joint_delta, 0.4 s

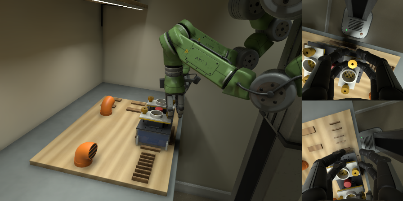R joints -24 -63 89 88 104 159 -36, 301 -125 176, -3 -10 -99, -98 22 1, 33, tips 18 -24 147, 18 24 147, -18 25 147, -18 -25 147. L joints -25 -58 88 80 73 -152 15, 291 58 155, -14 -9 -99, -23 97 -6, 16, tips 18 16 147, 18 -16 146, -18 -17 147, -18 17 147. Torso joints 816. Base. Camera 277 735 473, 14 -91 -39, -98 -19 10

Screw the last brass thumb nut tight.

R500500500499500500500499t500500500i500501500m500500500r500500500 L490513498491513465431499t500501500i500500501m500521491r500479491 B500500500
